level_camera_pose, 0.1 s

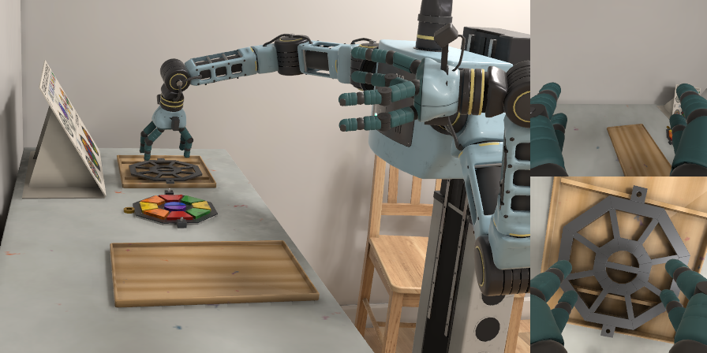R -227 511 1913, -12 96 27, 89 -2 45, 94, tips 19 -55 131, 19 55 131, -19 55 131, -19 -54 131. L 132 158 985, -97 7 22, 19 -34 92, 112, tips 19 66 131, 19 -66 131, -19 -66 131, -19 66 131. Base. Camera 585, 2 28 96, 100 -7 0
R443628728488596527589498545094t500500500i500500500m500500500r500500500 L533539496403507522519466592112t500500500i500500500m500500500r500500500 B500500500

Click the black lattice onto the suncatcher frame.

R443631734492594532596499527094
